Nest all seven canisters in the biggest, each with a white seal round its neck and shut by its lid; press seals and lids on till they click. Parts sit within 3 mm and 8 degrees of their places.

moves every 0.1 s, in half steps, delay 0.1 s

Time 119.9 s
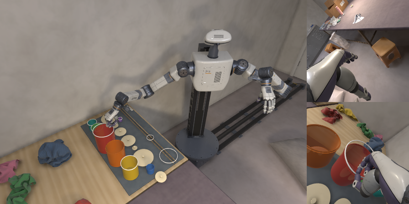C539 R423776519497600493422493438000t517538606i519551608m506545563r490543557l478542551e482760603 L676734523500600500494500600096t515512623i521394624m504394625r487393622l472396602e734738573

Rt500499500i500501500
Rt500496500i499503500
Rt500494502i499507500m500500501
Rt500495500i499509500m500499505r500498504l501499504
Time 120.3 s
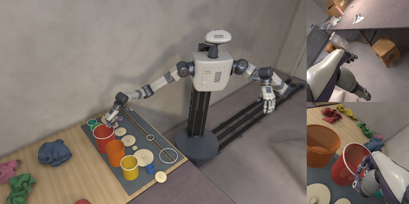C539 R423776519497600493422493438000t517534607i519555608m506545563r490543557l478542551e482760603 L676734523500600500494500600096t515512623i521394624m504394625r487393622l472396602e734738573

Ri499507500m500499504r500499504l500499503
Rm500500506r500497504l501498505
Rm500500506r500498504l500499504
Rm500500505l501499504
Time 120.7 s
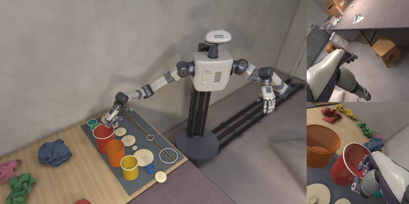C539 R423776519497600493422493438006t517532606i518562608m506544571r490539562l478539557e482760603 L676734523500600500494500600096t515512623i521394624m504394625r487393622l472396602e734738573

Rr500500502l500500502
Rm500500502r500500502l500500502
hold
Rr500501501
R506492501r500501501l501500500
R511478502
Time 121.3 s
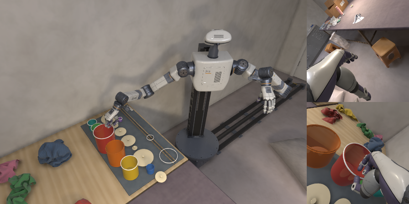C539 R423776519497600493422493438006t517532606i518562608m507543574r490540565l478539560e482760603 L676734523500600500494500600096t515512623i521394624m504394625r487393622l472396602e734738573

R535480507499496498500
R568498515496486498500
R596520524497476495500
R606532525495470493500
